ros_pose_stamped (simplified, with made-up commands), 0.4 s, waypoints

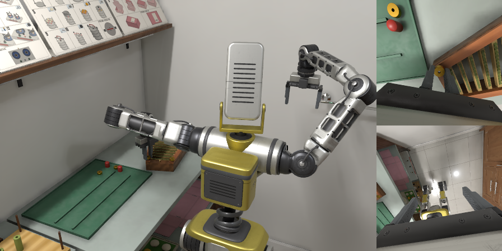R 376 -148 433, 0 0 -100, 0 -100 0, 110. L 257 547 73, 0 0 -100, 94 -34 0, 23. Base. Camera -1030 -328 960, 81 41 -42, 44 -90 -1
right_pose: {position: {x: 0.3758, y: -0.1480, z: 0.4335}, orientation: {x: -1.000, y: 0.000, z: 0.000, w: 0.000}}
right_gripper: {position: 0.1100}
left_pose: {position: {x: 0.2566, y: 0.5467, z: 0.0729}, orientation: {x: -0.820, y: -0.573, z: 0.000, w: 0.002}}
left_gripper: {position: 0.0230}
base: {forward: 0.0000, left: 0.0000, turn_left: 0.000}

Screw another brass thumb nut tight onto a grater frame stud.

right_pose: {position: {x: 0.3759, y: -0.1480, z: 0.4335}, orientation: {x: -1.000, y: 0.000, z: 0.000, w: 0.000}}
left_pose: {position: {x: 0.2567, y: 0.5467, z: 0.0729}, orientation: {x: -0.972, y: -0.237, z: 0.000, w: 0.002}}
left_gripper: {position: 0.0350}
base: {forward: 0.0002, left: 0.0000, turn_left: 0.000}
